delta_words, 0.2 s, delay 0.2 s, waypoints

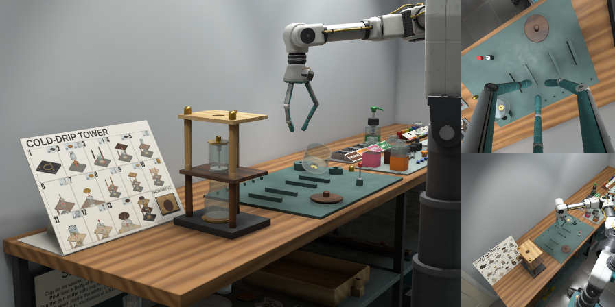R 209 305 2047, 0 100 0, -100 0 8, 34, tips 0 -23 200, 20 11 199, -20 12 199. Base. Camera 518, 0 19 98, 100 0 0

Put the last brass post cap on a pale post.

R right 74 down 38 away 82 cw 1 open 1t500500500i500501501m500500500 B500500500
